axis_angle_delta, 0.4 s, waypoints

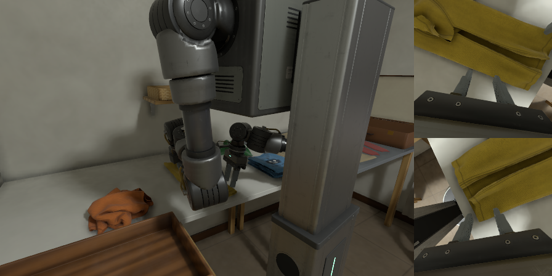R 251 -48 812, 3 21 -98, 96 -29 -4, 46. L 384 82 832, 11 -22 -97, -99 -5 -10, 47. Base. Camera -321 495 1234, 77 -57 -29, -60 -80 0

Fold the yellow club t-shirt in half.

right position: 0.4 0.0 -0.8; rotation: -0.28 -0.19 0.94 7.8; gripper: 4.9
left position: -9.6 0.2 -1.2; rotation: 0.23 0.43 -0.87 7.6; gripper: 5.0
base: 0.0 0.0 0.0
